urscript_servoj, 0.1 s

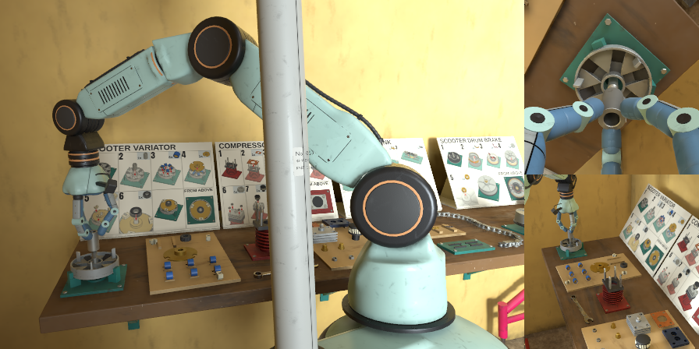R joints -45 40 70 -9 65 -41, 421 424 120, 1 -3 -100, 0 100 -3, 18, tips 0 -16 146, 15 9 146, -16 9 146. Torso joints 254. Base. Camera -444 421 411, 88 -42 -20, -43 -90 1
servoj([-0.7904, 0.6907, 1.2262, -0.1519, 1.1302, -0.7180])
rq_move(222)
set_thumb([0.000, -0.016, 0.146])
set_index([0.015, 0.009, 0.146])
set_middle([-0.016, 0.009, 0.146])
set_torso([0.254])
set_base([0.000, 0.000, 0.0000])

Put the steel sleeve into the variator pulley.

servoj([-0.7897, 0.6947, 1.2306, -0.1523, 1.1215, -0.7172])
rq_move(249)
set_thumb([0.000, -0.006, 0.142])
set_index([0.003, 0.002, 0.140])
set_middle([-0.003, 0.000, 0.139])
